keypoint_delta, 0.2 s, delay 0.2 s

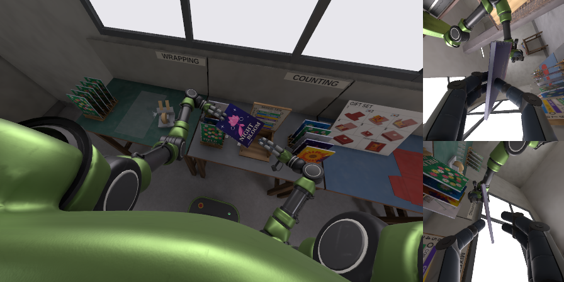R 239 589 308, -82 -18 54, -15 -84 -51, 27, tips 0 -23 145, 12 21 147, -12 21 147. L 65 589 451, 66 -28 -70, 54 82 18, 0, tips 0 7 143, 12 -9 147, -12 -10 147. Base. Camera 1693, 0 88 47, 100 0 0

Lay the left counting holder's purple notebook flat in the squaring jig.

R469504532495482489501511504t500508500i500490500m500490500 L500500500500500500500500500t500476486i500526485m500527484 B500500500
